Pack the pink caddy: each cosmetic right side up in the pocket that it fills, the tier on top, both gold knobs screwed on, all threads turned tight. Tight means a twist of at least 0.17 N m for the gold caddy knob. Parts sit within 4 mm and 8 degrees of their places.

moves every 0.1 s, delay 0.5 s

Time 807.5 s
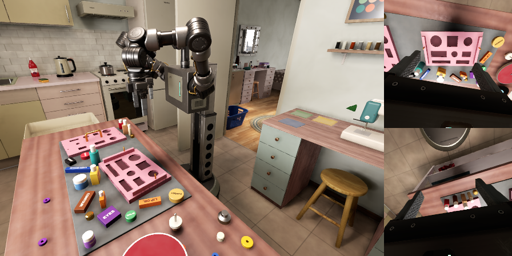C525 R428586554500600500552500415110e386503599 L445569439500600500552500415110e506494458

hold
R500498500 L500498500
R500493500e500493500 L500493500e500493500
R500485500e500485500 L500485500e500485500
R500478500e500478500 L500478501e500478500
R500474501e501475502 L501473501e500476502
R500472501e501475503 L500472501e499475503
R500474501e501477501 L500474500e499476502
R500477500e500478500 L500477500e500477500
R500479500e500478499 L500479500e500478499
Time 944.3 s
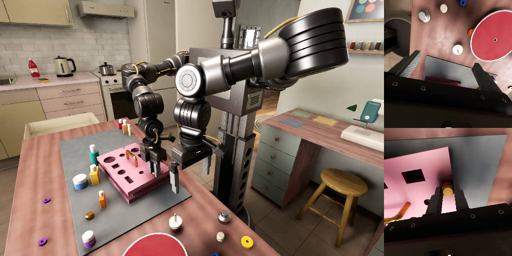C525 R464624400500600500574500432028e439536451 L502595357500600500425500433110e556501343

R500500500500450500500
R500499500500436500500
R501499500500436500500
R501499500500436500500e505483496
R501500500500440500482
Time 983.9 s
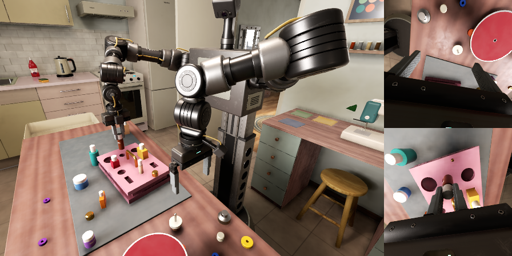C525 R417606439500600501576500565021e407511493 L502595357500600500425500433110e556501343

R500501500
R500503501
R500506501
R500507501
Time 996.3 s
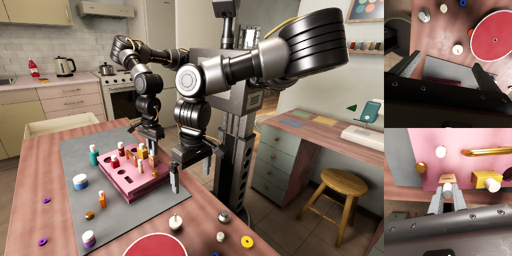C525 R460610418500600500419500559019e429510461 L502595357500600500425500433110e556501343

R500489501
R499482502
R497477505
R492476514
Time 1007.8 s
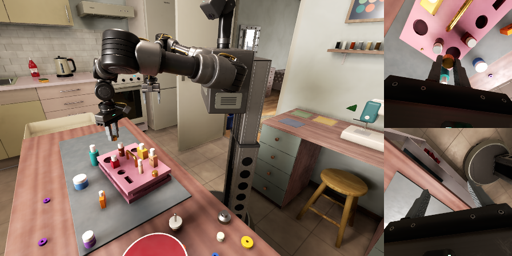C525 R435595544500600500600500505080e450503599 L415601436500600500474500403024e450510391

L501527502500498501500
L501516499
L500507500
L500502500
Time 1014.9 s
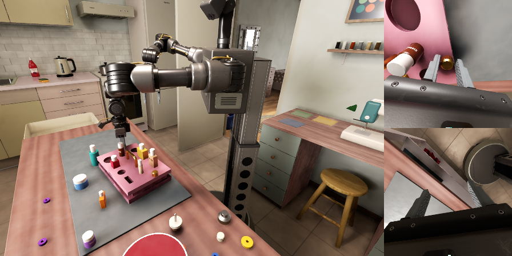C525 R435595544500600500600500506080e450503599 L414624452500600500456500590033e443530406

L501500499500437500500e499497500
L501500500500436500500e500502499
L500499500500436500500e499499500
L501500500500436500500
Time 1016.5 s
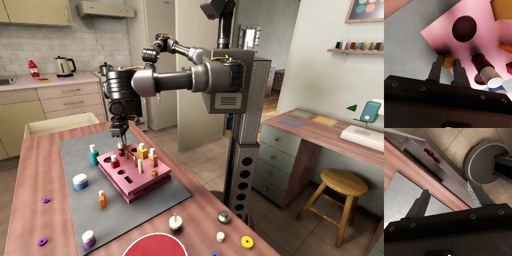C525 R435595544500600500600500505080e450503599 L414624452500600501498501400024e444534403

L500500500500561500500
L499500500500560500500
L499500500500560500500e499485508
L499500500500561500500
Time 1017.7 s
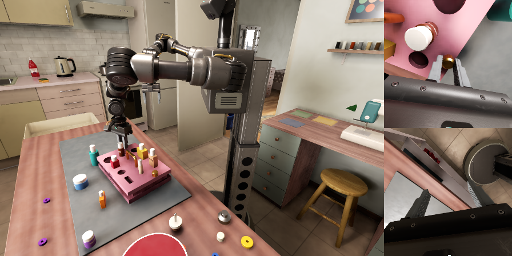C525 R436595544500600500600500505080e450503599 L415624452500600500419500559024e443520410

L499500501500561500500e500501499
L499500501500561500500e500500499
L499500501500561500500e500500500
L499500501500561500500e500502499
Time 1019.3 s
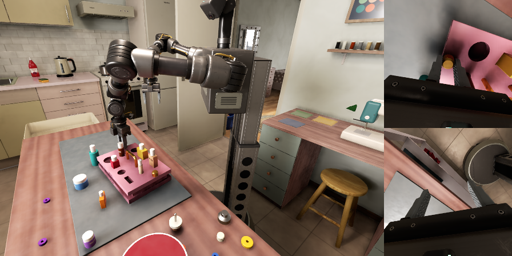C525 R435595544500600500600500505080e450503599 L414624452499600501559501419024e443514413

L501500500500499500510
L501500500500499500509
hold
hold
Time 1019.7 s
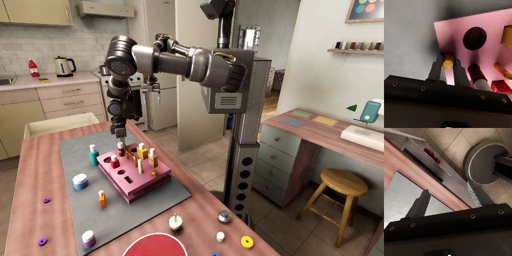C525 R435595544500600500600500505080e450503599 L414624452500600501538501408024e443512415

L500500500500486500500
L500500500500463500500
L500500500500443500500
L500500500500436500500
L500500500500435500500
L500500501500435500500
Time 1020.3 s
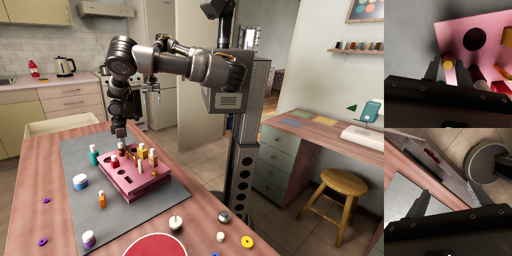C525 R435595544500600500600500505080e450503599 L415624452500600501540501408033e443513414

L500500501500435500500
L500500500500435500500
L499500500500435500500
L500500500500435500500
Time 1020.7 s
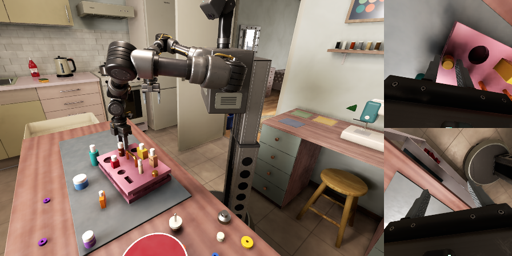C525 R435595544500600500600500505080e450503599 L415624452499600500587501450033e443517411

L500500500500435500500
L500500500500435500500
L500501500500435500500e499505500
L499500500499435500500
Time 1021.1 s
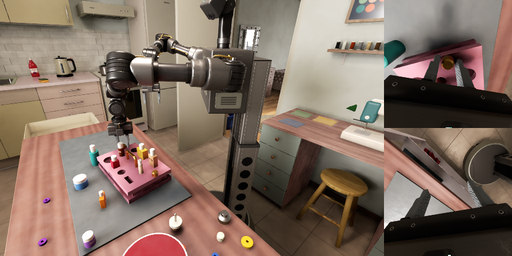C525 R435595544500600500600500505080e450503599 L415624452499600500593500537033e443524407

L500500500499435500500e500497503
L501500500500435500500e499501500
L500499500500436500500e500498500
L500500500500435500500e501502499
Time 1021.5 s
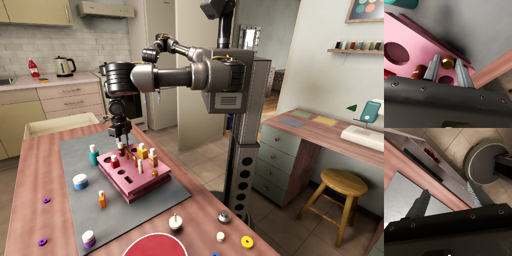C525 R435595544500600500600500505080e450503599 L414624452500600500530500596033e444530405

L500500499500435500500e499499500
L500500499500434500500e499501499
L500499500500435500500e499498500
L501500500500434500500e500500499
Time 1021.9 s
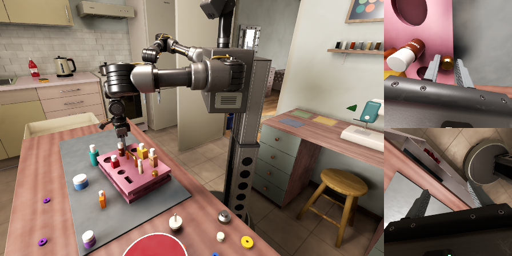C525 R435595544500600500600500506080e450503599 L414624452500600499444501583033e443530405

L501500500500435500500e500500499
L501500500500435500500e500500499
L500500500500435500500e500502499
L500500499500436500500
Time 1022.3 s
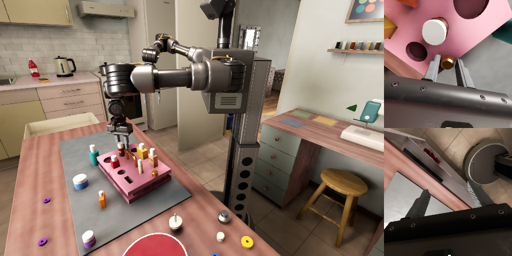C525 R435595544500600500600500506080e450503599 L414624452500600500400500509033e444530405

L500499499500449500482
L501500499500472500500
hold
hold
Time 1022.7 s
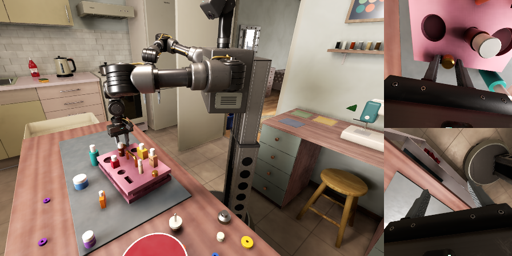C525 R435595544500600500600500505080e450503599 L414624452500600500440500420033e444531405

L500500500500513500500e498495503
L500500500500535500500
L500500500500552500500
L500500500500560500500e499485506
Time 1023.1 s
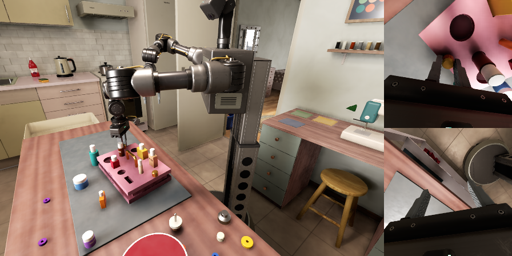C525 R435595544500600500600500505080e450503599 L414624452500600501493501400024e444533404

L500501500500561500500
L500501500500560500500
L499501500500560500500
L499501500500560500500e499485508
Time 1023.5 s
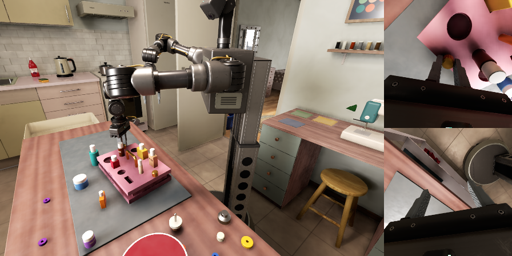C525 R435595544500600500600500505080e450503599 L414624452500600501475501403024e444532404

L499501500500561500500
L499501500500560500500
L499501500500561500500
L499501500500561500500
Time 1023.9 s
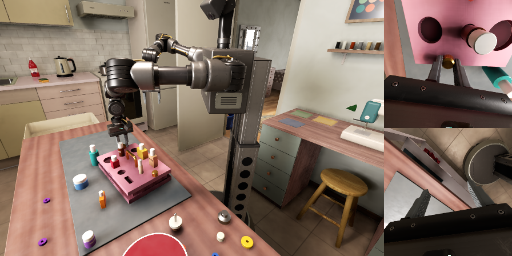C525 R436595544500600500600500505080e450503599 L414624452500600500407500463024e443525407

L499501501500560500500e500495503
L499501501500560500500e500499500
L499501501500561500500e500502498
L499501501500561500500e500500500
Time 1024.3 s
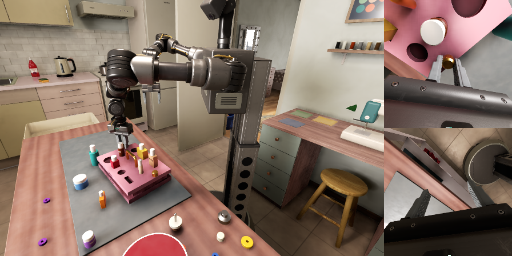C525 R436595544500600500600500506080e450503599 L415624452500600500406500534024e443521409

L499501501500560500500e500501499
L499501501500560500500e500500499
L499501501500561500500e500500499
L500501502500561500500e500499501
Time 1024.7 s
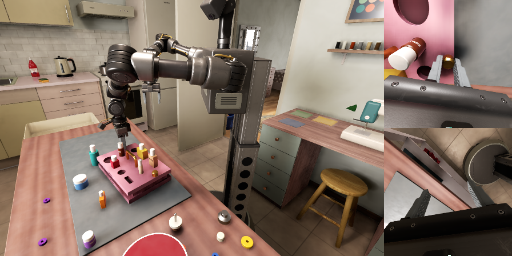C525 R436595544500600500600500506080e450503599 L415624452500600500461500592024e443518411

L500501502500560499500e500499501
L500501502500561499500e500501499
L500501502500561500500
L500501501500561500500e500501499
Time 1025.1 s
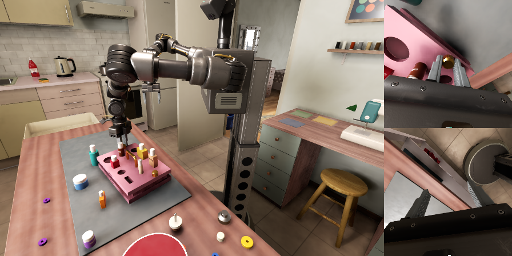C525 R436595544500600500600500506080e450503599 L415624452499600500552501585024e443518411

L500501501500561499500e500502499
L500501501500560499500e500502499
L501501501500560500500
L501501501500560500500
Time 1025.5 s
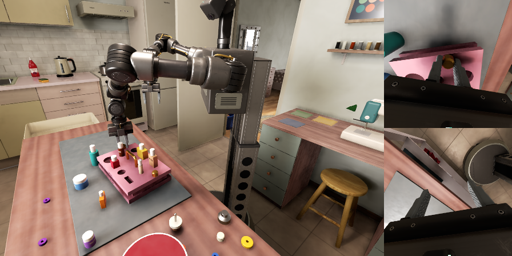C525 R435595544500600500600500506080e450503599 L415624452499600500596501529024e443518411

L501501501500548500500
L501501501500526500500
hold
hold
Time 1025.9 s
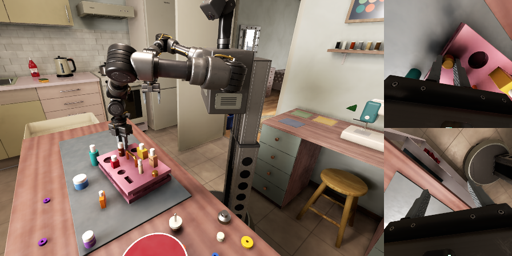C525 R435595544500600500600500505080e450503599 L414624452499600500585501448024e443518410

hold
L501501501500499500510
L501501501500499500509
hold
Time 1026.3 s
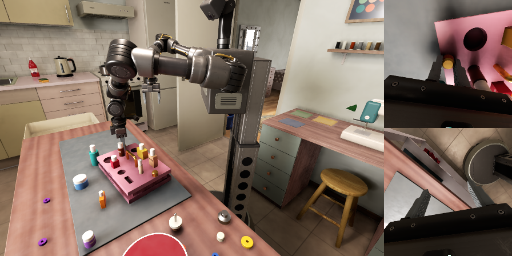C525 R435595544500600500600500505080e450503599 L414624452500600501537501407024e443515413

hold
hold
hold
L500500500500478500500
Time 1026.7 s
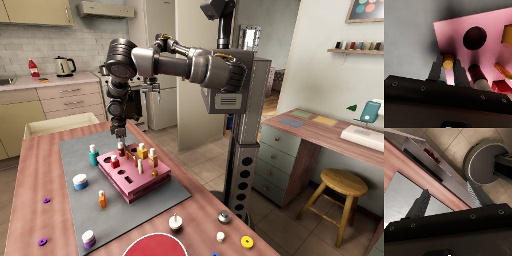C525 R435595544500600500600500505080e450503599 L415625452500600501537501407031e443515413

L500500500500456500500
L500500500500443500500
L500500499500442500500
L500499500500442500500
L500499500500442500500
L500500501500442500500
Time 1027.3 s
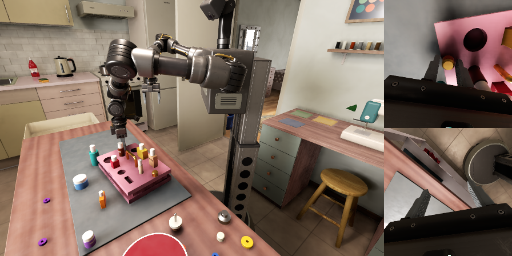C525 R435595544500600500600500505080e450503599 L415625452500600501554501416033e443517412

L500500500500442500500
L500500500500442500500
L499500500500442500500
L500501501500443500500
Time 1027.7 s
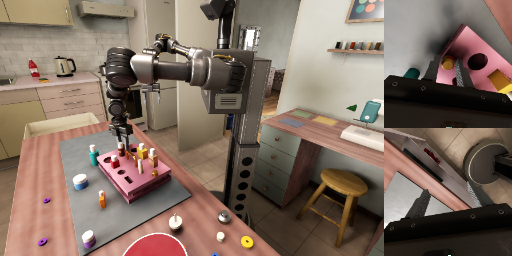C525 R435595544500600500600500505080e450503599 L415625452499600500595501470033e443521409

L500500501500443500500e500511498
L500500500500442500500e500501500
L500499500500442500500
L500500500500442500500e500497501
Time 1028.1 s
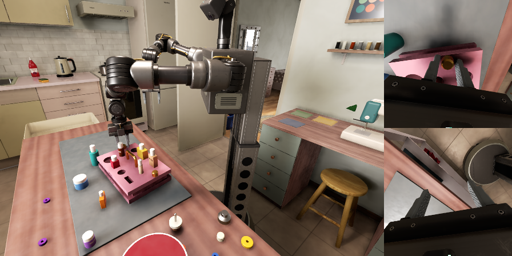C525 R435595544500600500600500505080e450503599 L414624452500600500583500556033e443528406

L500500500500442500500
L500499499499442500500e500497502
L500500499500445500482
L500500500500464500500
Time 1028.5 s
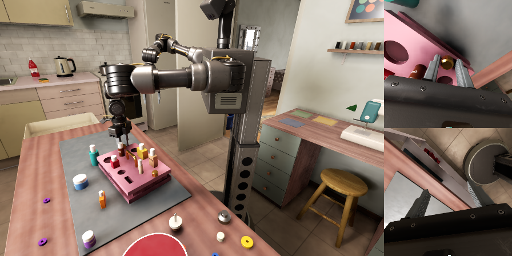C525 R435595544500600500600500505080e450503599 L414625452500600500527500596033e444531405

L501501500500484500500
hold
L500500502500504500500e498495503
L500500502500526500500
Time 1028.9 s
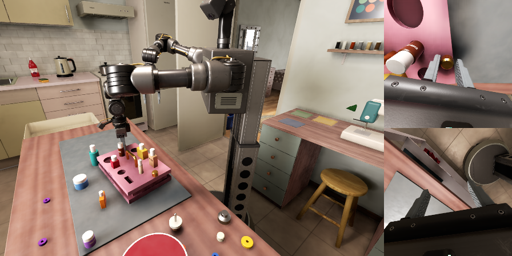C525 R435595544500600500600500505080e450503599 L414625452500600500450500587033e444531405

L500500502500549500500
L500500502500562500500
L500500502500565500500
L501500502500566500500
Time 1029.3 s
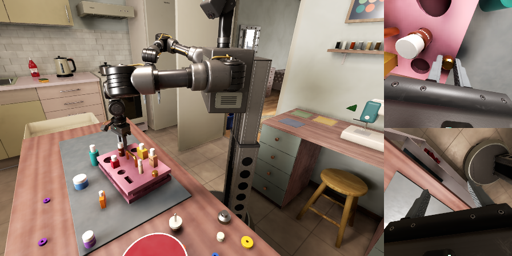C525 R435595544500600500600500506080e450503599 L414624452500600500425500566024e444532405

L501500501500566499500e499483509
L501500501500567499500
L501500501500567500500
L501500501500566500500e500490506
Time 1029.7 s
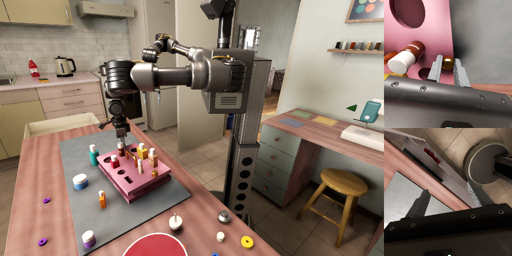C525 R435595544500600500600500506080e450503599 L414624452500600500479500598024e443526407

L501500500500566499500
L501500500500565499500e500498501
L501500500500565500500e500502499
L501500500500564500500e500501499
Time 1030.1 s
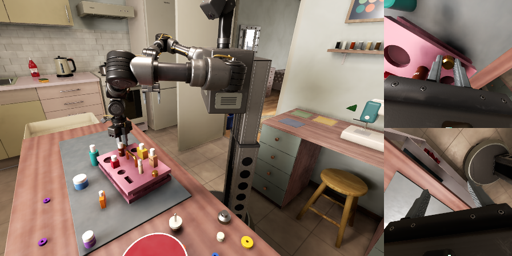C525 R435595544500600500600500505080e450503599 L414625452499600500564501577024e443520410

L500500500500566500500
L500500499500567500500
L500500499500563500500
L500500500500543500500
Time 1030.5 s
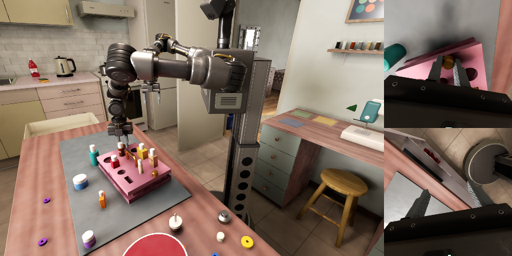C525 R435595544500600500600500505080e450503599 L414625452499600500600501508024e443518411

L500500500
hold
hold
hold
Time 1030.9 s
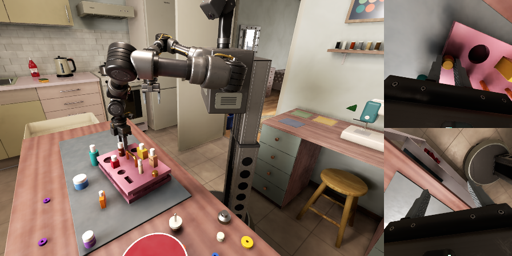C525 R435595544500600500600500505080e450503599 L415625452500600501571501429025e443516412

L500500500500502500510
L500500500500502500509
hold
hold
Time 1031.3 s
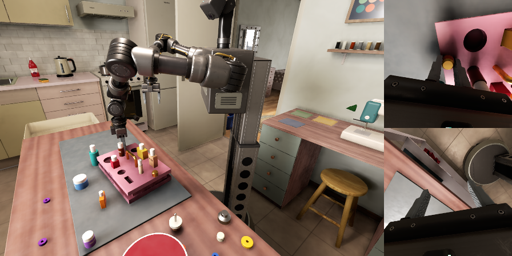C525 R435595544500600500600500505080e450503599 L415625452500600500541500409024e443514414

hold
hold
hold
hold
L500494500
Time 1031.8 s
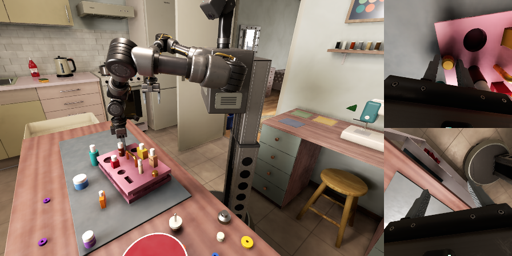C525 R435595544500600500600500506080e450503599 L415625452500600500540500408033e443514414

L500486500500500500512
L500473500
L501463499500499500500
L500460496500498500500
L501466490500495500500
L503476479500489500500
L503484468500484500500
